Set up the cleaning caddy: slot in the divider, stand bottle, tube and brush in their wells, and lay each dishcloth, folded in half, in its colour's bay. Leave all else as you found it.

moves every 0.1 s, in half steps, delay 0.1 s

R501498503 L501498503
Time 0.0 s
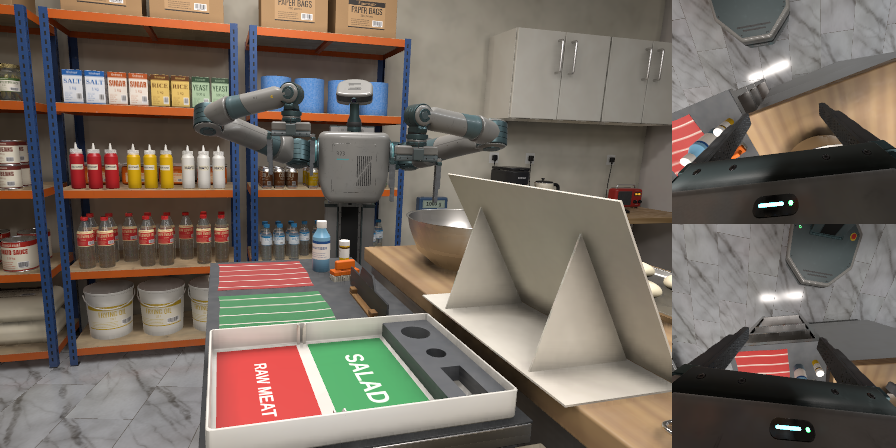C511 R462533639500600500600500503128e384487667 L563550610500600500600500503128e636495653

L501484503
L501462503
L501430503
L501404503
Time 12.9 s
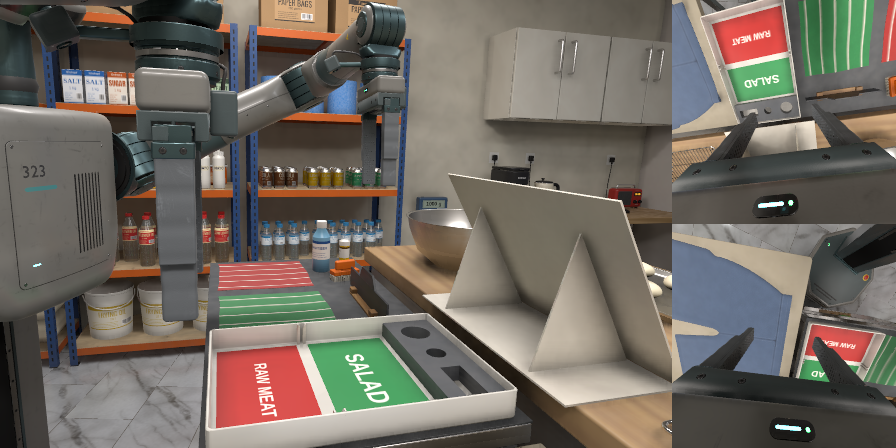C511 R467537345499600501471499596105e425492276 L519523454502600493475507597095e478472531

R493510493498452499496 L500548550491454503494
R493510493500450500500 L500548550491452503500
R494510491500450500495e494512494 L501548549491454503493
R494510491500450500500e486494493 L501548549491454503500
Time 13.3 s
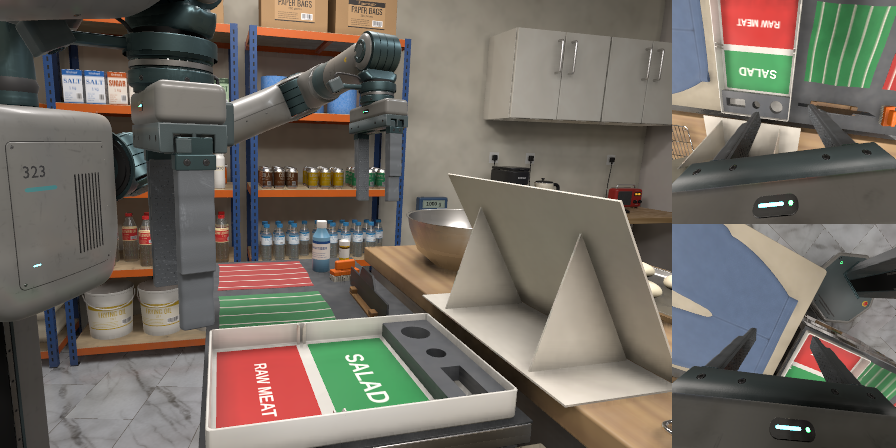C511 R467539344500600500445500584096e424495275 L519531462503599488450512586082e474476541

R494510491500452500496e484492492 L501548549491454503494
R493510493500450500500e488500492 L500548550489454505500
R494510491500450500495e493510493 L500546550489454505493
R494512491500450500500 L503548550490454508500
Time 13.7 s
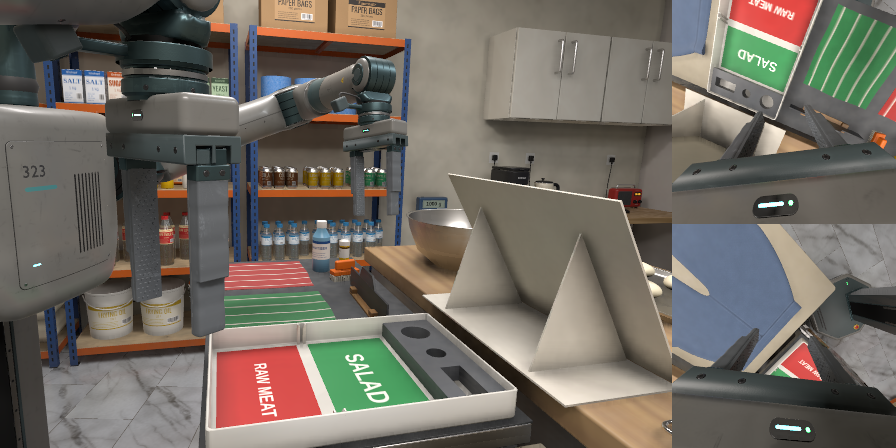C511 R466541342500600500424500565087e422494274 L520540470504598483429515569069e470482550

R494510491500452500496 L503548550490454508493
R494510491500452500500 L501548549490454508500
R492510490500450500495 L500548548490454508494
R491510492500450500500 L499548549490454508500
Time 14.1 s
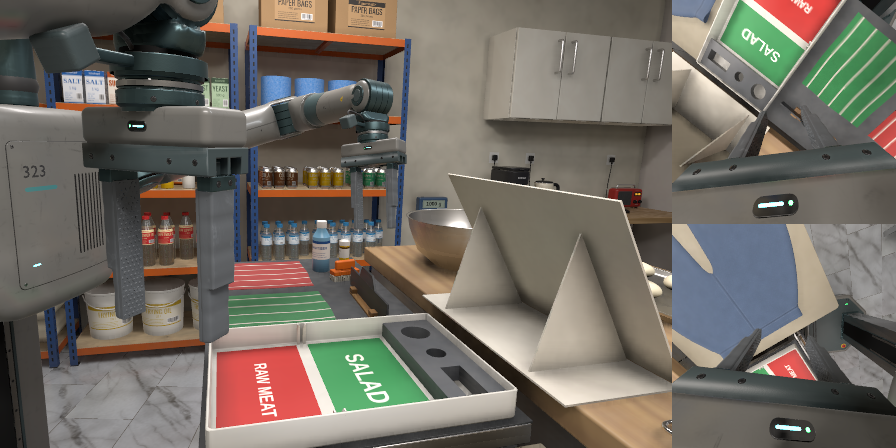C511 R465542341499600500408499540078e421497272 L520548479505598479412514546056e465489558

R492510490500450500496 L501546549490454508493
R494510491501450498500 L501546549489456509500
R494512491500450500495 L501548549489456509494e470528531
R494512491500450500500 L501548549491456511500
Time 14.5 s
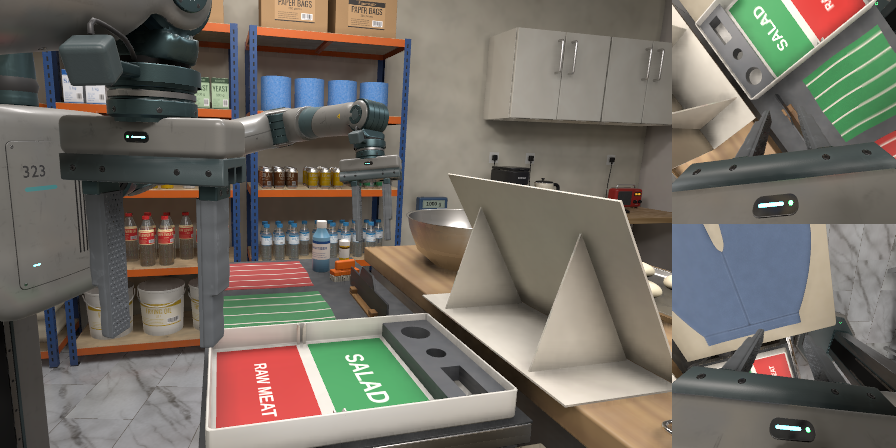C511 R464545339500600500401500512069e420500271 L521556487506596474403512521043e459495565

R494510491498452499496 L503546550491454511493
R494510491500452500500 L501546549490454512500
R492510490500450500495 L501546549490456512497
R492510490500450500500e492510494 L500540540491464511500
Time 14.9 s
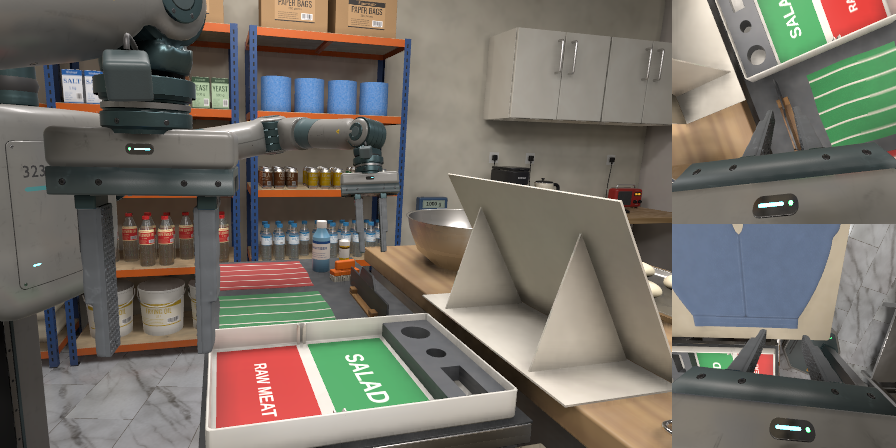C511 R464546338500600500401500483060e419503270 L522565495507595470400505494033e453500571

R492510490500454500500 L499530531493472507500
R494506494501468498500 L500518519495482504500
R498504496501482498500 L499510512
R498500499 L498504506499494502500
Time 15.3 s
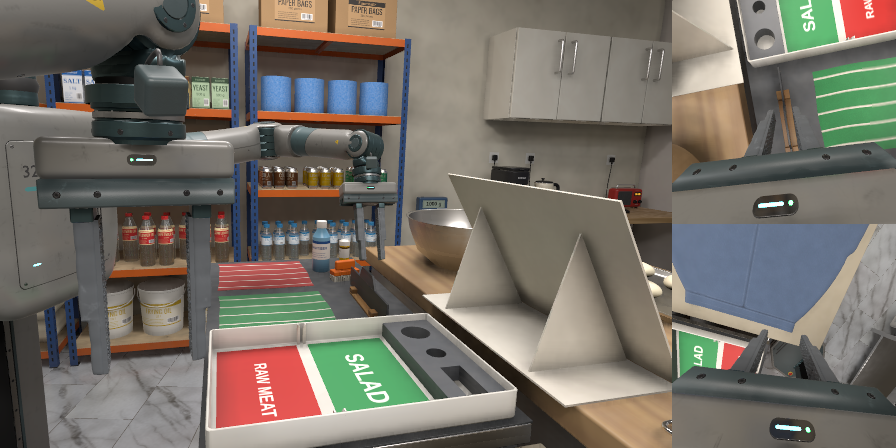C511 R463548337500600500408500460060e417504269 L522570500508594467402500478033e449504574

L499500502500498500500
hold
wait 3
R496498499 L497496498
L498496496
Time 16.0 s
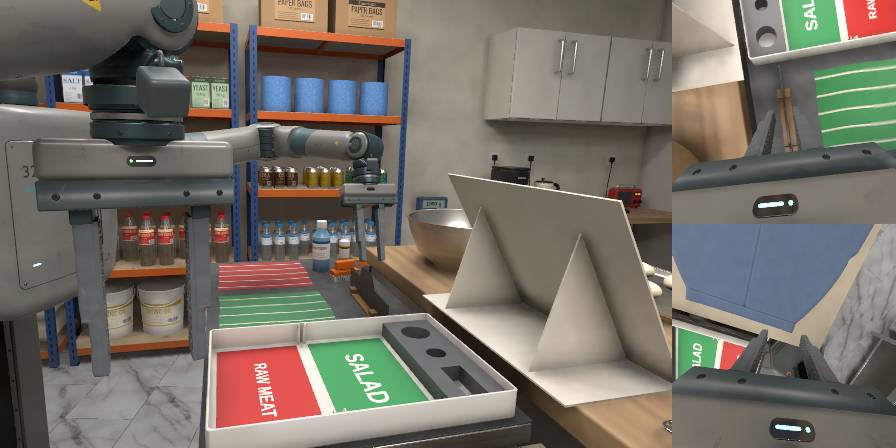C511 R463548337500600500409500458060e417505269 L522570501508594467403500477033e449505575

hold
hold
hold
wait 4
L496526499
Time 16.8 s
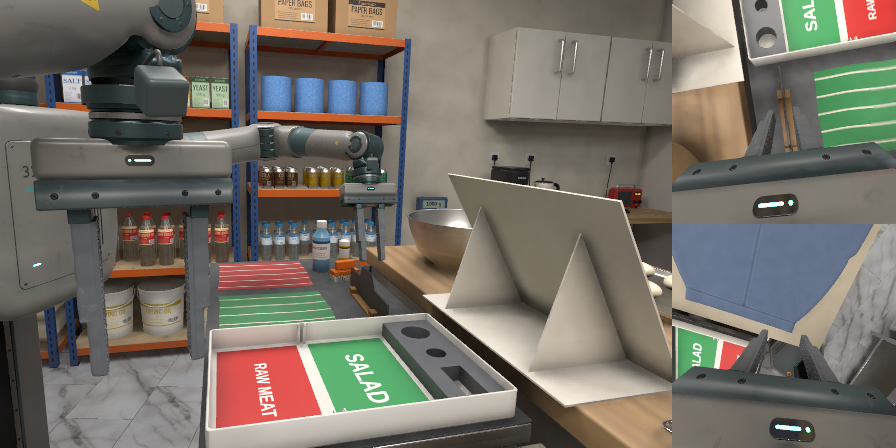C511 R463548337500600500409500459060e417504269 L522570500508594467403500477033e449504575

L496554499
L496582499
L497588501e509520497
L496576499
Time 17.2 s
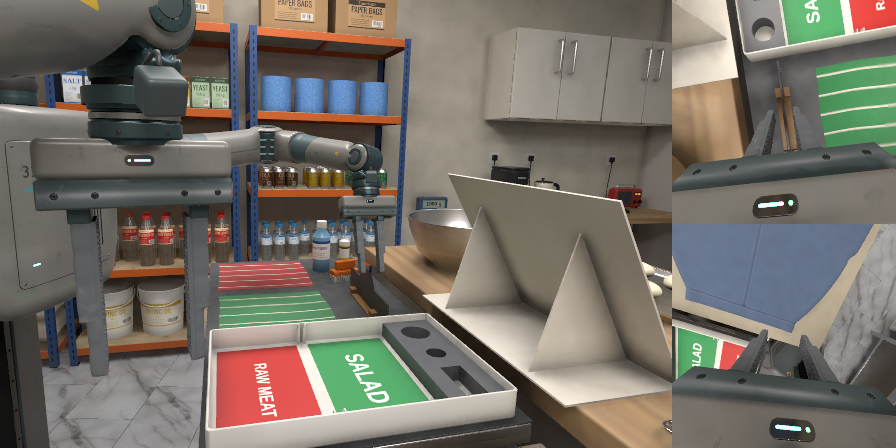C511 R463548337500600500409500459060e417504269 L522579500508594467403500477033e449507575

L496556499
L497532498
L498514499
hold
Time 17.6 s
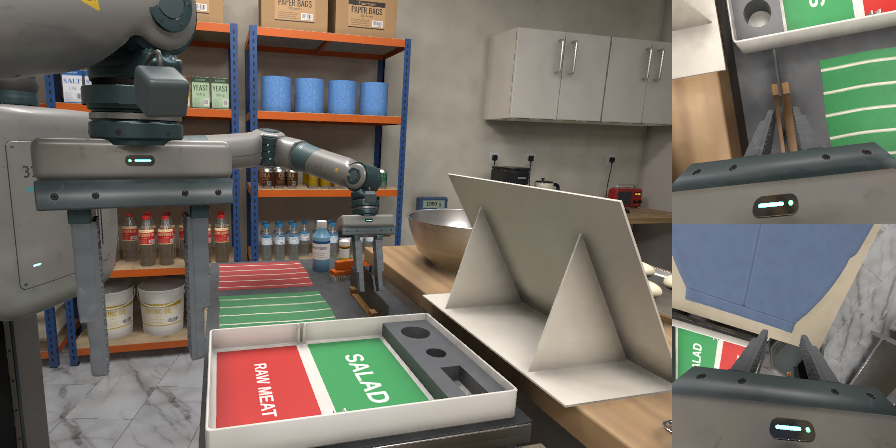C511 R463548337500600500409500459060e417504269 L521589500508594467403500477033e450509574

L498498499500500500467
hold
hold
hold
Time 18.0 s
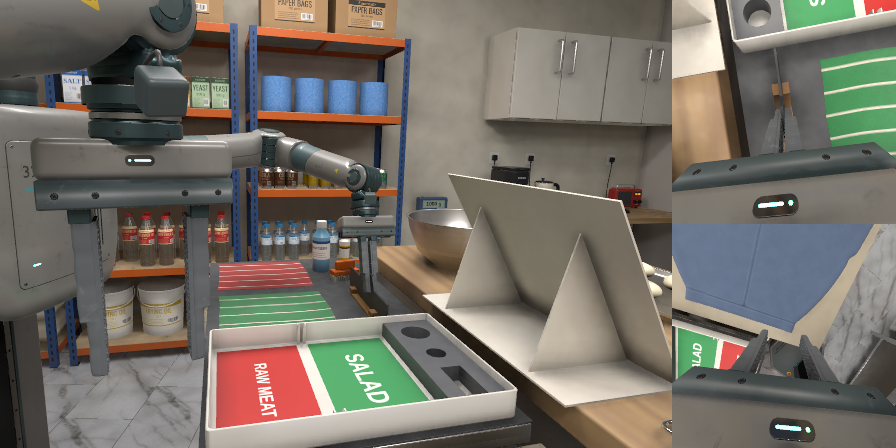C511 R463548337500600500409500459060e417504269 L522589500508594467403500477004e450509574

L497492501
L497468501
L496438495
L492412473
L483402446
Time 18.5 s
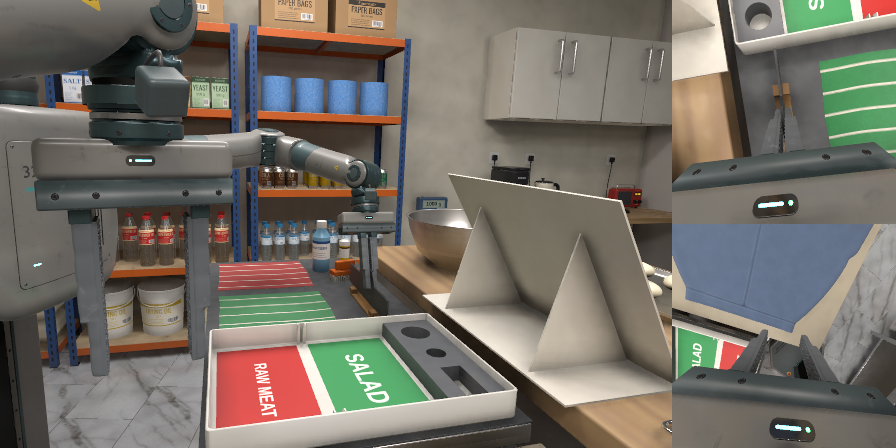C511 R463548337500600500409500459060e417504269 L522585500508594467403500477005e450509575

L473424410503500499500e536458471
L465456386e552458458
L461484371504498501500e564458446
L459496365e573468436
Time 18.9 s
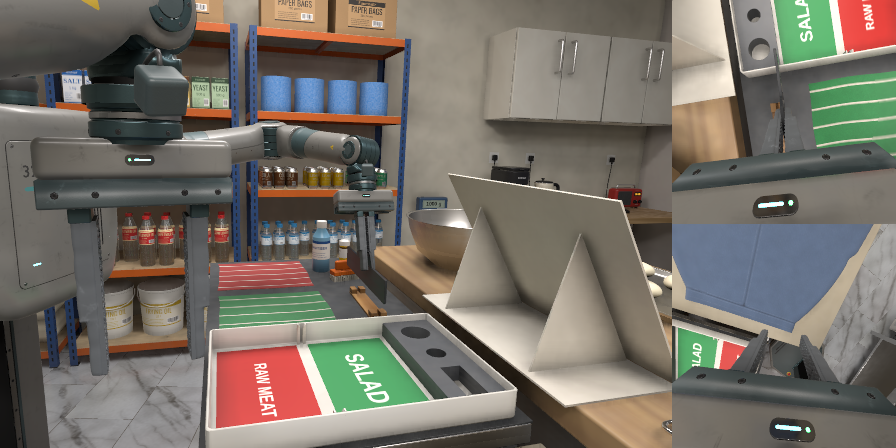C511 R463548337500600500409500459060e417504269 L518572488508594468403500477005e454503571

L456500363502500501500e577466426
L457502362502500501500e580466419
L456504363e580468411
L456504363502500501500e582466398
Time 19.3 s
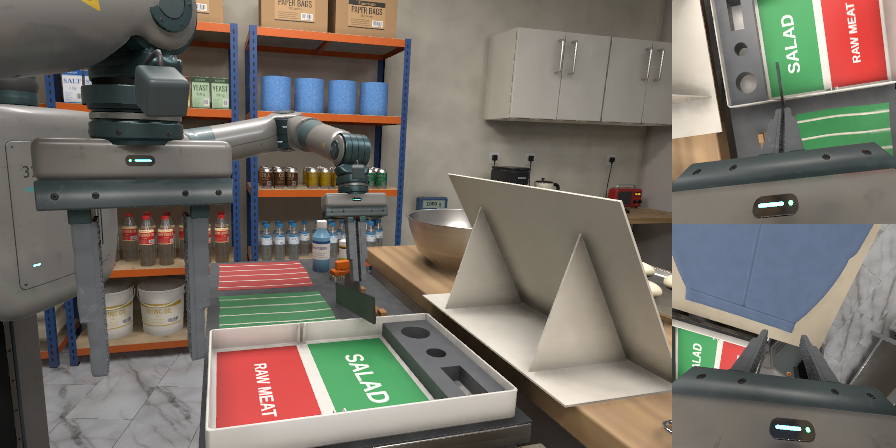C511 R463548337500600500409500459060e417505269 L512572466508595470403501476004e466496560

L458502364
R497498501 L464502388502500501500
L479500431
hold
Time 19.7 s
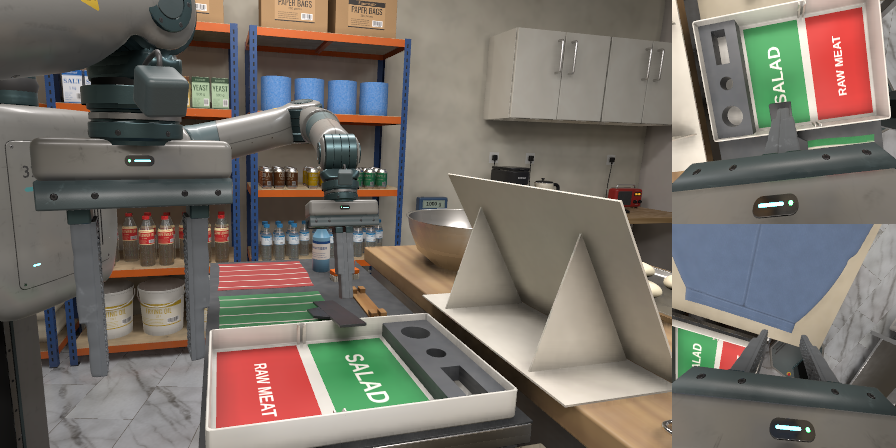C511 R463548336500600500409500459060e417504269 L505573443507596472403500476000e479491543

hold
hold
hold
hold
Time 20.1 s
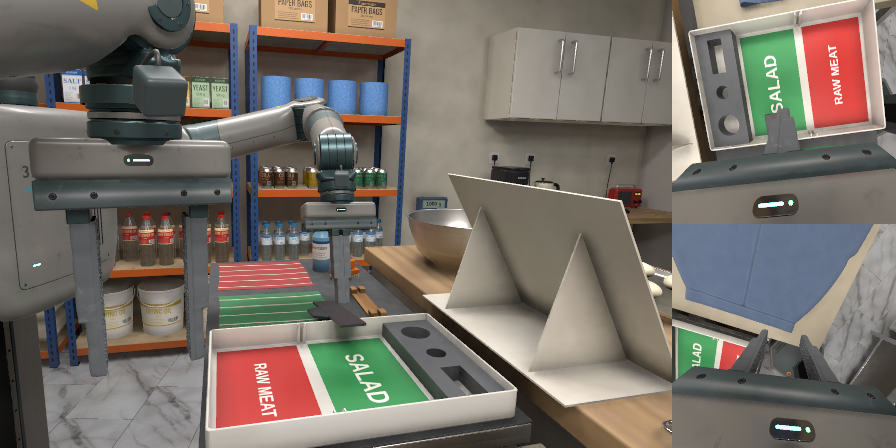C511 R463548337500600500409500459060e417504269 L504573440507596472403500476000e481490540

L494502527503500499510
L490504558503500499524
L485508598506500499500
L484508622506502499515e434522593
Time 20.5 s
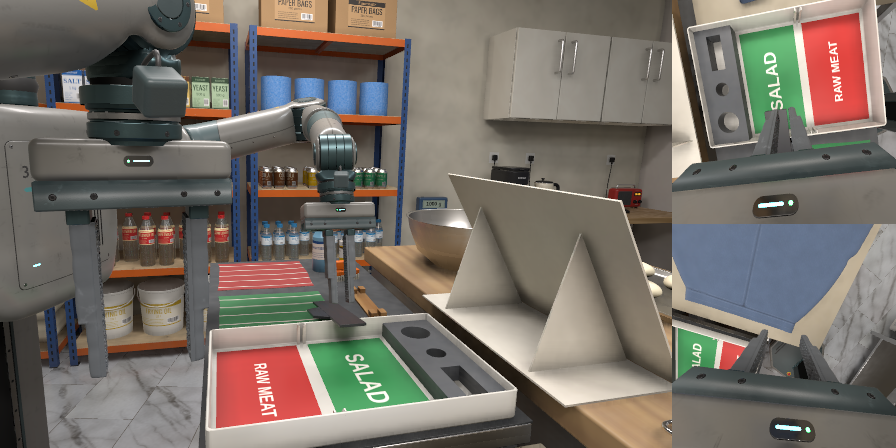C511 R463548336500600501409500459060e417504269 L504574443507596473403500476024e479491542

L482512637507502500500e422528600
L481512638507502500515e414528597
L481512638508502498500e409534594
L480512635508502498513e407538587
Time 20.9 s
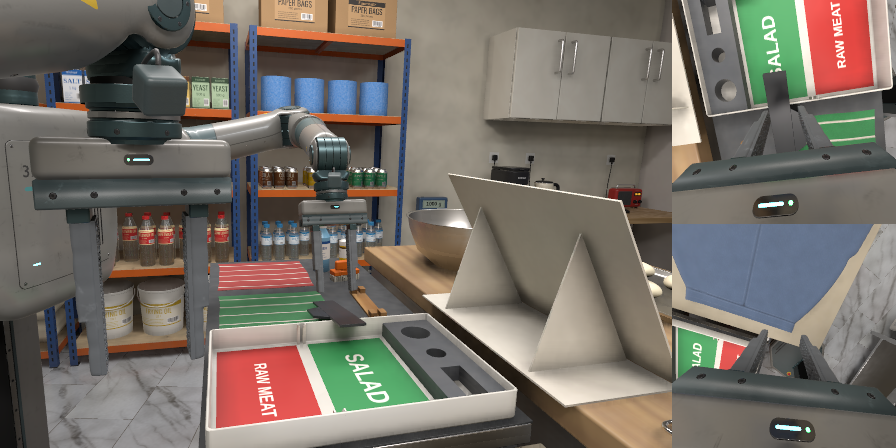C511 R463548337500600500409500459060e417504269 L501576464508597475403502477054e467495559

L482510629508500498500e409538576
L482510618507500500504e417540565
L485508591507500500500e436530546
L490504565e458522527
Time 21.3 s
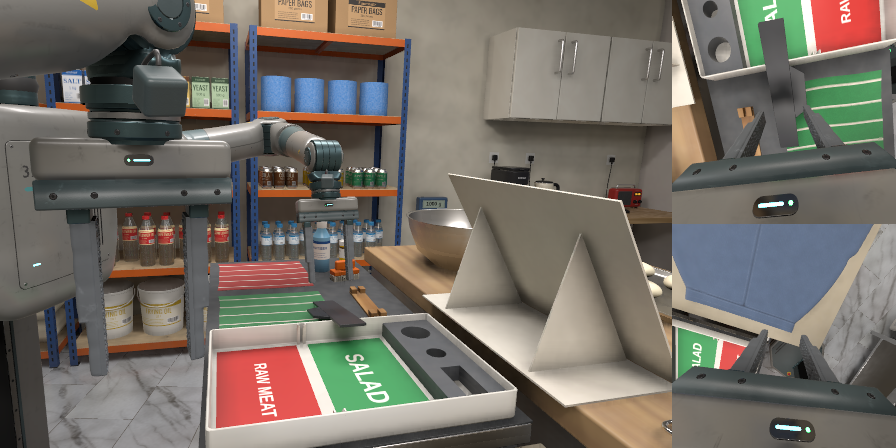C511 R463548337500600500409500459060e417504269 L498578486509597479403504477071e450502573

L494502539e477510513
L496500521
hold
hold
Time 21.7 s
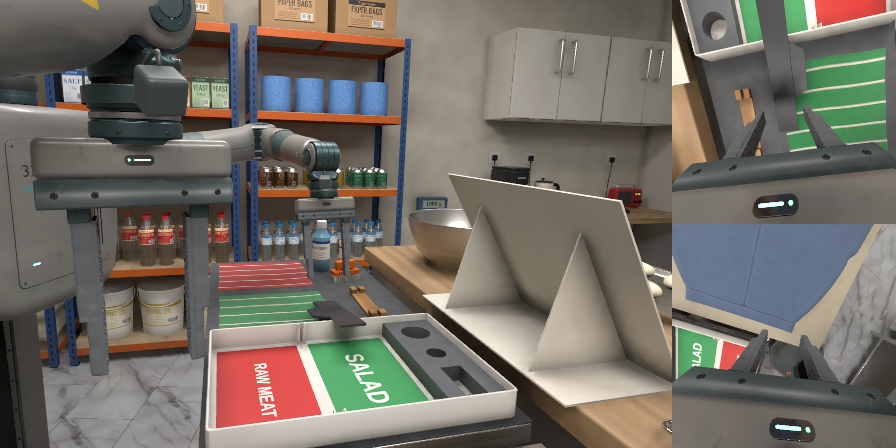C511 R463548337500600500409500459060e417504269 L497579495508598481403504478071e444505578

hold
hold
L496528507
L495556511502500501500
L494580508
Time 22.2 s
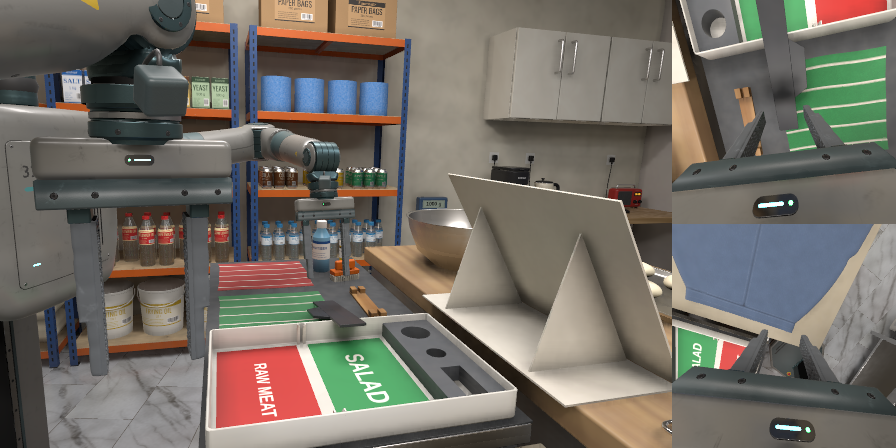C511 R463548337500600500409500459060e417504269 L497579495508598481403504478071e443505578

L497582501
L500570493
L501552491
L502530494
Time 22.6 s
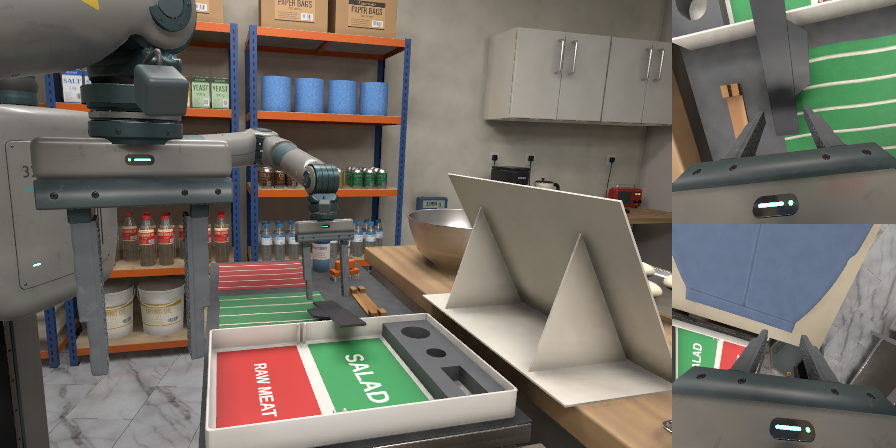C511 R463548337500600500409500459060e417504269 L497593496507598482403503478071e445509577

hold
hold
L497498501500500500465
hold
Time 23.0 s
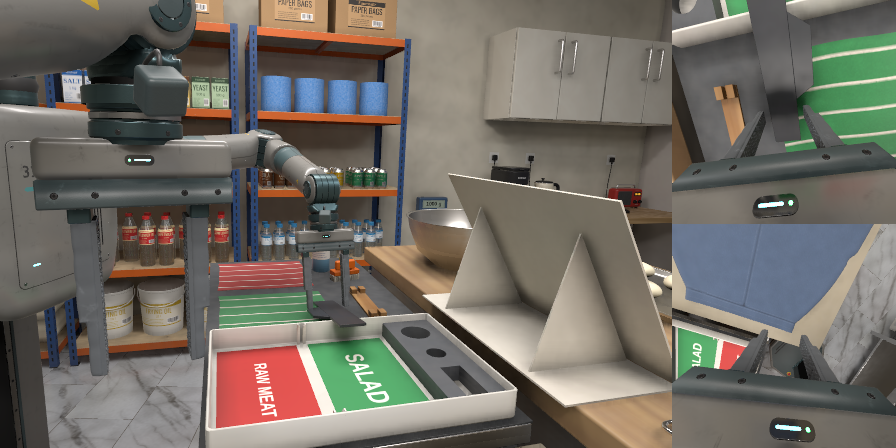C511 R463548337500600500409500459060e417504269 L497597495508598482403504478071e447510576

hold
L498498499
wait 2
L495476489497496501500e501486498
L491454477493492503500
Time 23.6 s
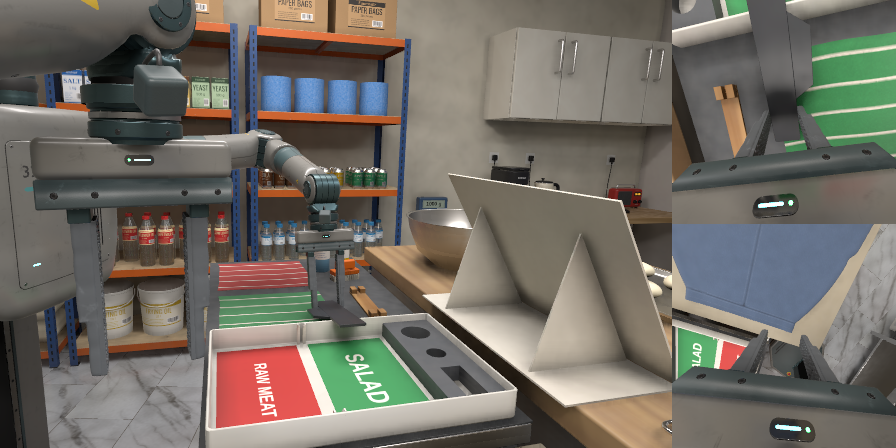C511 R463548337500600500409500459060e417504269 L497597495508598482403504478049e447510576

L484442451488482507500
R498498503501498498497 L477446430482472512500
R510498525507490493500 L472456415479466517500
R522498550515482488497 L472458407478462519500
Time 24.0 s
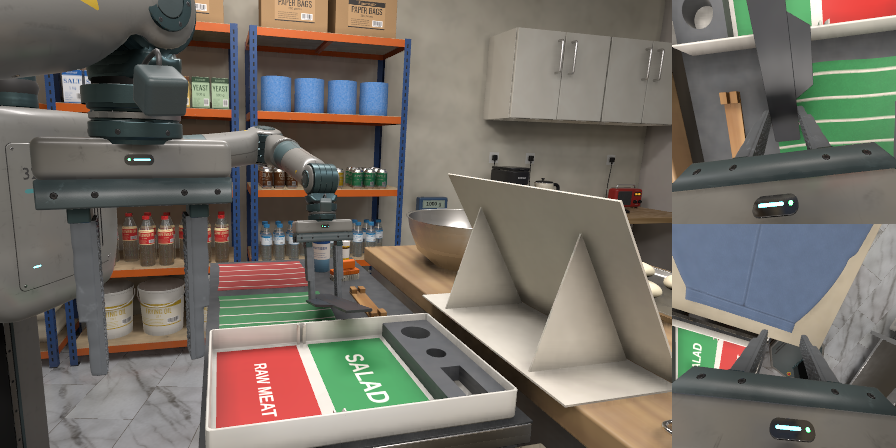C511 R463548337500600500409500458057e417505269 L495590489506597478405499469049e448507575

R534498575519474482500 L471460406477464521500e535480475
R538496587523470479497 L469460405477464521500e535482475
R539496593524468475500 L468460407477464521500e533482476
R541494594525468473496 L468460407477464523500e534486474
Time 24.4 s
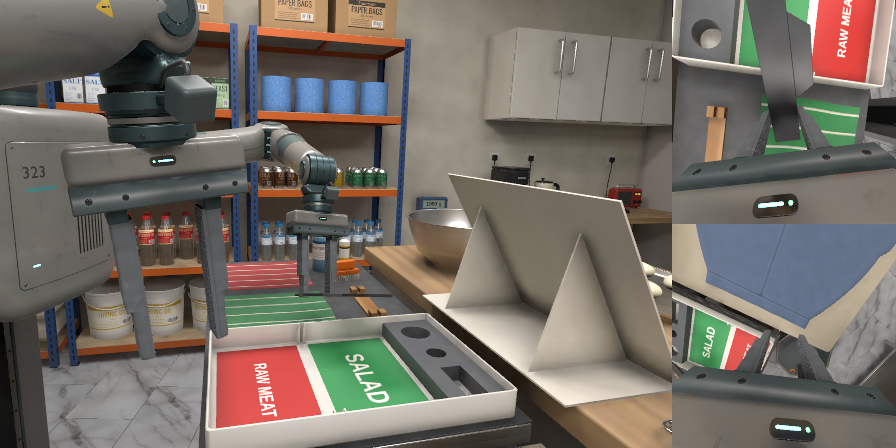C511 R468548347508599510416512448051e421506271 L491583473501594466415484451049e453504571

R541494594523468472500 L470458408479464524500e535486473
R542492592523468469497 L471458406478464526500e536480467
R539494593521468468500 L471458406480466527500e538482468
R539492593521468468497 L471458406480466527500e539484463
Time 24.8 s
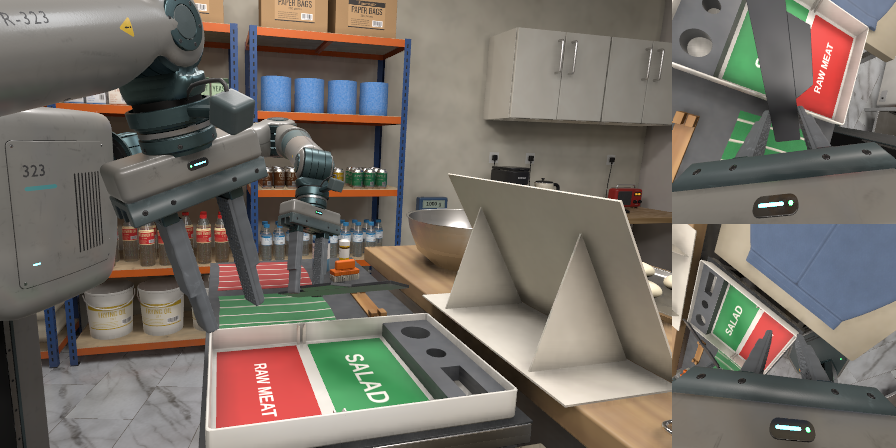C511 R475547363520595525430532436044e426509273 L486576458497589455430466437049e459501567

R539492593519470467500 L471456406480468527500e539486463
R541492594519470464496 L470458408481468528500
R541492594517472463500 L470458408480468530500
R539490593517472463497 L470458408482468531500
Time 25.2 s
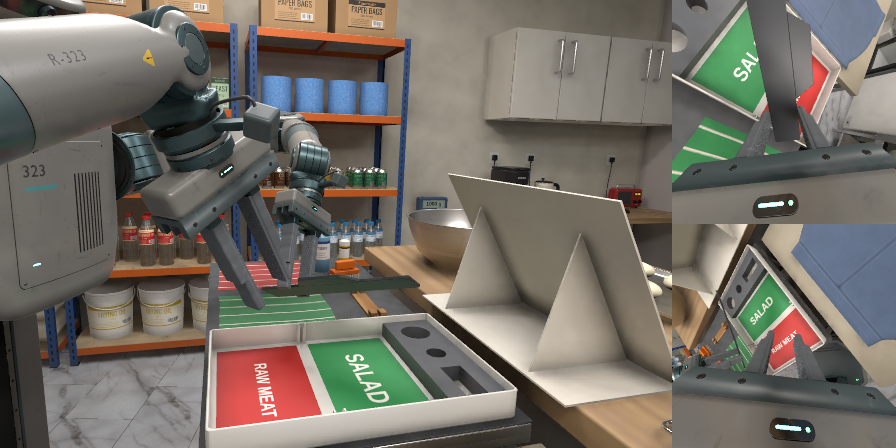C511 R482546378531586540450550430037e431514276 L481570442493583445451449430049e466498560

R539490590515474462500 L470458408482470531500
R537490589515476462500 L472460412483472529500e538482453
R532490574512480467500 L475466429485478526500
R523492556509486475500 L482474447490484519500
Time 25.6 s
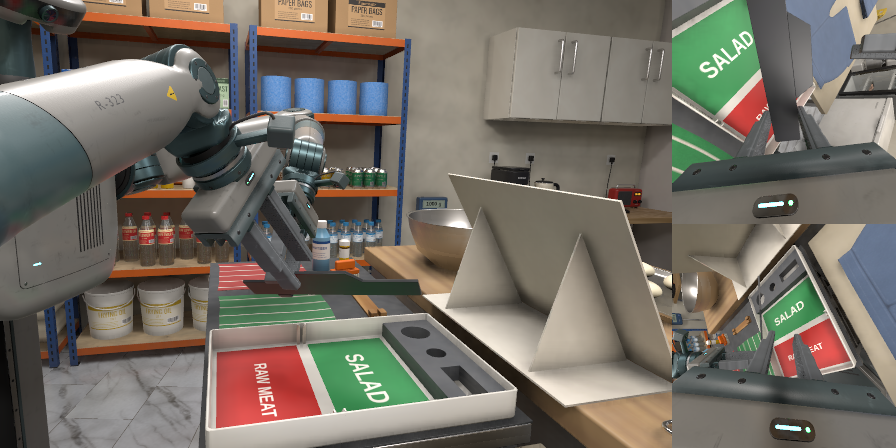C511 R489545394541575552473565429034e438520281 L477563427489576436474435428049e472495553

R515494536507490483500 L488482468494490513500
R506496523 L492488480496494507500
hold
R499498504 L496496495
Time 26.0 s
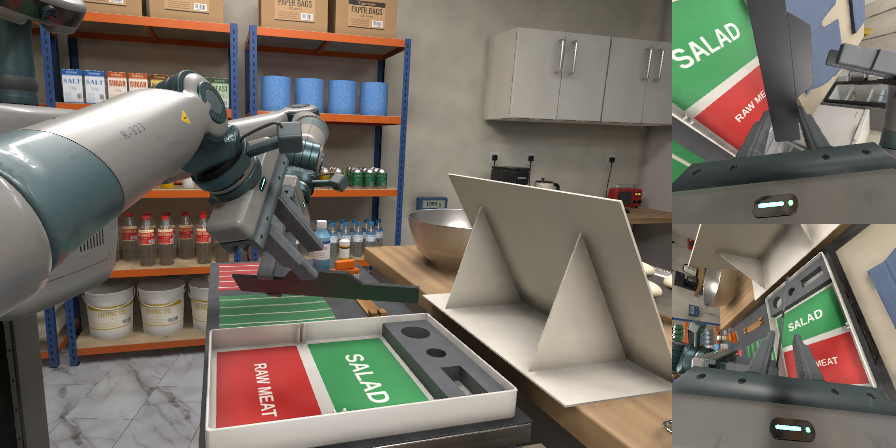C511 R493544401545567559486570430034e441524284 L475560420487571431486430430049e475494549

R499498502501500498500
hold
hold
hold
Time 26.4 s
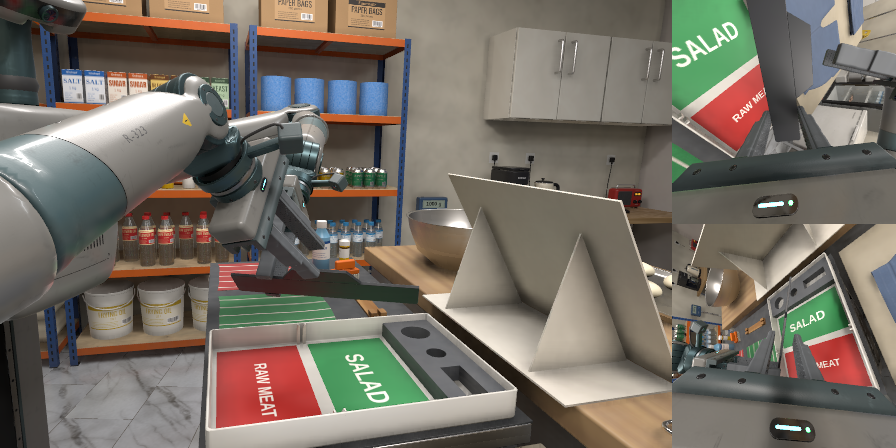C511 R493544402546566559487571430034e441524284 L474560419487571431487429430049e476494549

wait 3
R509518515
R521536533497500501500
R533554548
R539558554496500499500
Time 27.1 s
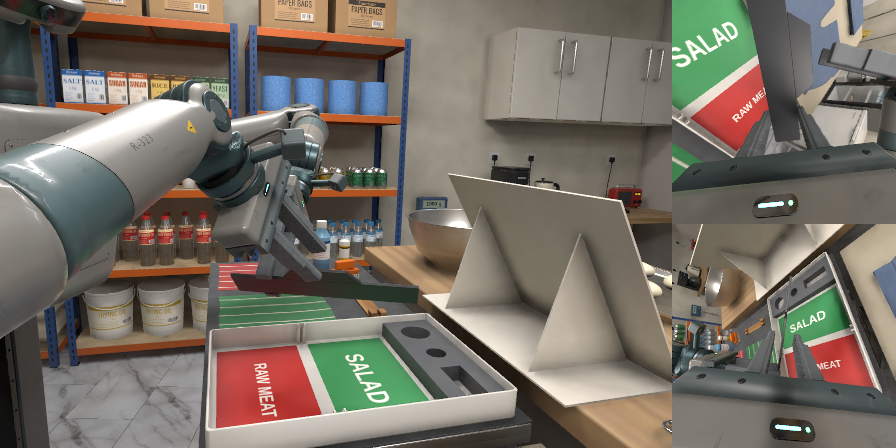C511 R494547404546566559487571430034e443526286 L474560419487571431487430430049e476494549

R532550545
R523536534
R511520519
hold
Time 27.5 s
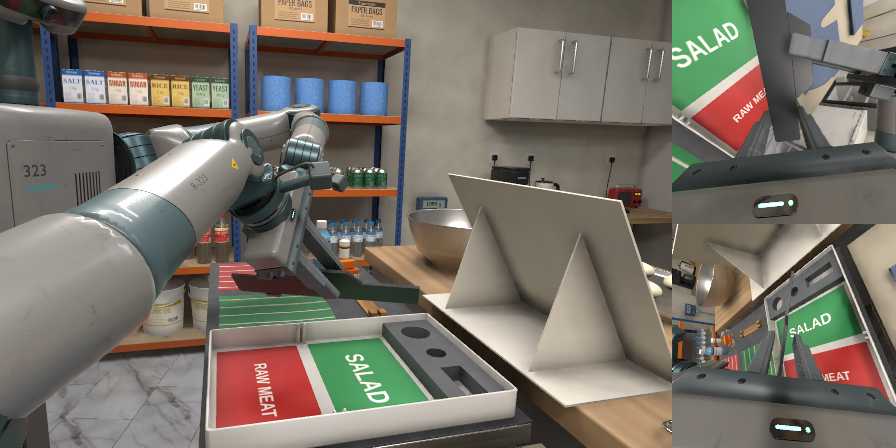C511 R501555412545568558487569429034e450532294 L475560419487571431487429430049e476493549

hold
R498498499500500500466
hold
hold
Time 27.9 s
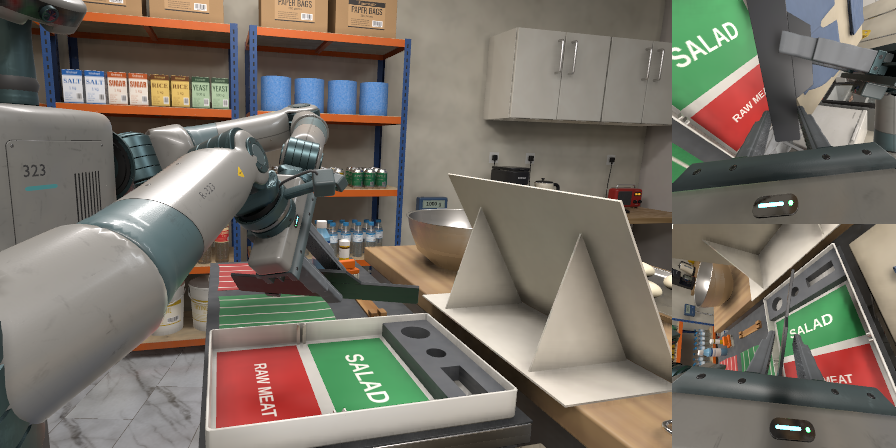C511 R501557413546568558487569429032e451533295 L474560419487571431487429430049e476493549

hold
hold
hold
L497498501500500500523
hold
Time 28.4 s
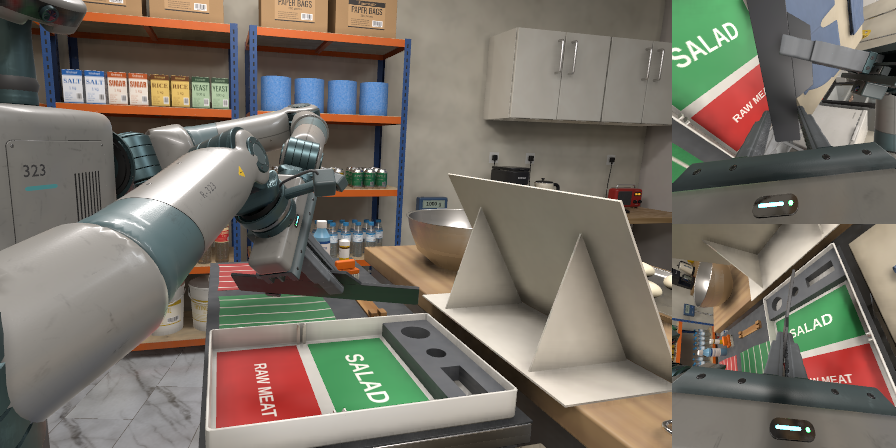C511 R501557413545568558487569429004e451532295 L474560419487571431487430430052e476493548

hold
hold
L499488512
L503466531
L508444560503500499500
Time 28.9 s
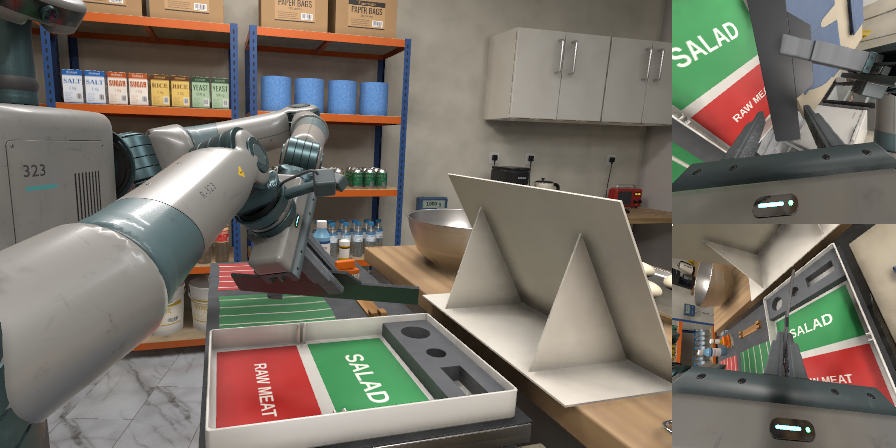C511 R501557413545568558487569429004e451533295 L474559420487571431487430430072e475494549

L510430590506500499500
L511440618517500497497
L511460636528500494500e420492570
R497500498497506505500 L509484650538500494500e426484554
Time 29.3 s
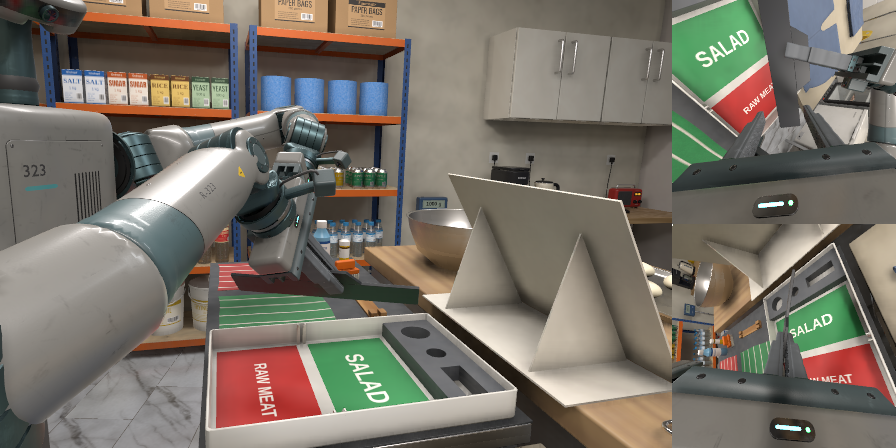C511 R501557413545568558487569429004e451533295 L476550433488573433486432428069e465494560

R495506497492514516500 L508496654545500494500e436490546
R494510498488522526500e535462535 L508500659548502493496e443494539
R493512500485526531500 L508502661549500491500e449502534
R493512500485528531500 L510502662549500491500e451502530
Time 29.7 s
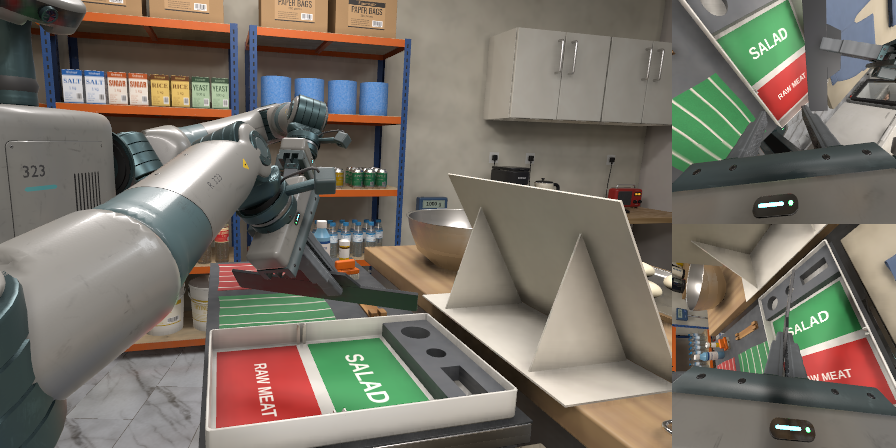C511 R501558413544573553478566428004e454530297 L478548458491586451484450415065e452493570

R491512499483530529500 L508502661549500491500e455506528
R491512496481532528500 L508498661549500491496e457506525
R491512496481532528500 L510498660549500491500
R491512496481532526500 L508496647546500492500
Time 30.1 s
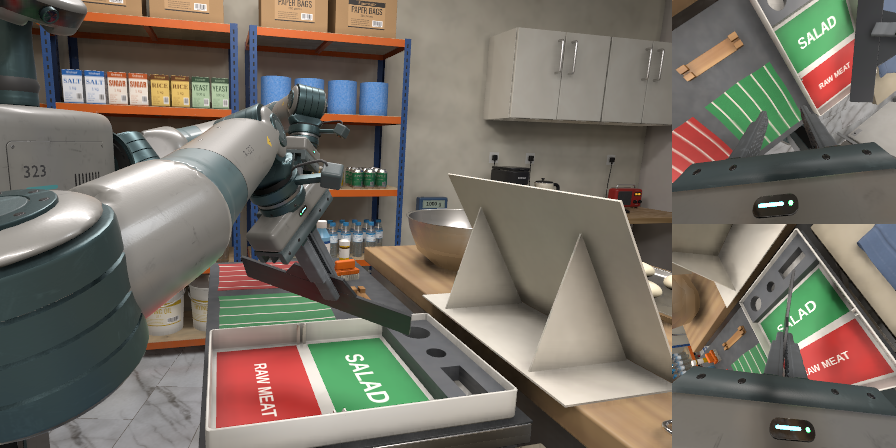C511 R500560413538584538455553428004e461523306 L480548485495597475482474405061e443494576

R491510496481534526500 L506496621539500492500
R491510496480534523500 L504496584528500494500
R492510494478536522500 L501498546517500497500
R492510494478536519500 L500498519
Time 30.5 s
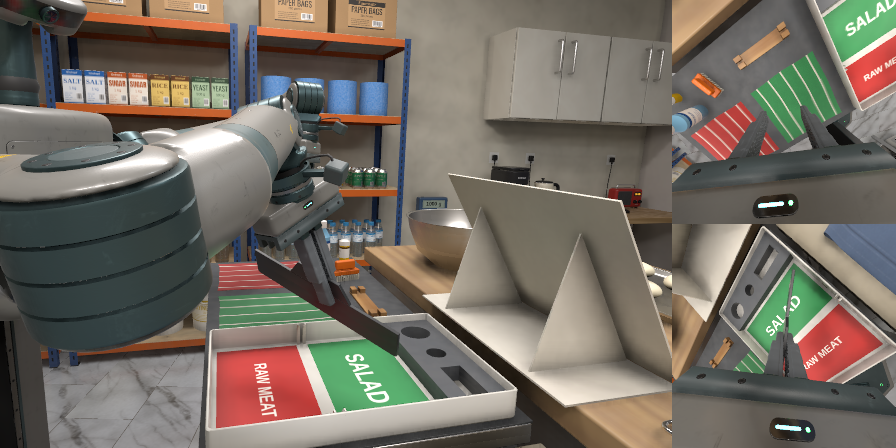C511 R499563413530593522435536433004e467517316 L482548506500600496481496402061e438498579

R490508493476536518500
R489508495477534516500
R491506496476536515500e522464568
R489508498477536513500e518450567
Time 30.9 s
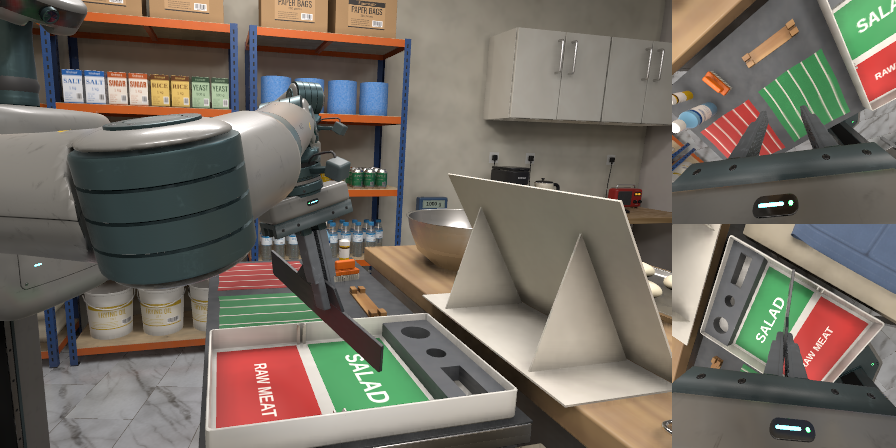C511 R498564412522598504419520445004e472512327 L482548509500600499481499402061e437498579

R491506496475536512500e515440568
R491512496475536510500e511434567
R491522496475536510500e510444572
R491532496477530506500e507454565
